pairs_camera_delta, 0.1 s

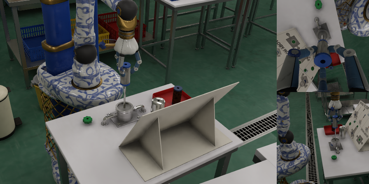R -50 -84 1277, -4 82 57, 36 -52 77, 32, tips 0 -25 145, 21 12 145, -20 11 145. Camera 887, 4 -83 -56

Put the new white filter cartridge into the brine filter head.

position x=+0 y=+4 z=+3 grip=-15 thumb thumb_x=+0 thumb_y=+27 thumb_z=-14 index index_x=-34 index_y=-19 index_z=-23 middle middle_x=+33 middle_y=-19 middle_z=-24
